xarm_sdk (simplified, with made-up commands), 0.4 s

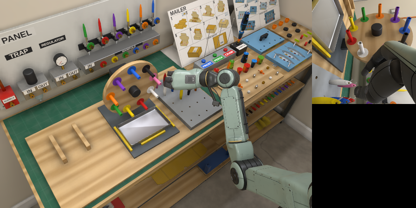R 107 -701 945, 2 -76 -65, 97 -15 21, 16, tips 19 31 149, 20 81 150, 8 52 88, -13 48 79. Base. Camera 517 27 1732, -28 -61 -74, -92 39 3
arm.set_servo_cartesian([106.6, -700.5, 945.5, 162.4, 47.3, 68.3])
arm.set_gripper_position(120)
arm.move_thumb(19.2, 31.2, 149.1)
arm.move_index(20.3, 81.2, 150.3)
arm.move_middle(8.3, 52.0, 88.3)
arm.move_ring(-13.1, 48.4, 79.0)
base.move(0.0, 0.0, 0.0)

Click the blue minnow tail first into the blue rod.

arm.set_servo_cartesian([85.7, -733.4, 937.8, 168.0, 22.7, 59.3])
arm.set_gripper_position(118)
arm.move_thumb(19.6, 31.2, 148.6)
arm.move_index(20.1, 80.8, 150.2)
arm.move_middle(8.3, 52.1, 88.9)
arm.move_ring(-13.2, 48.4, 79.9)
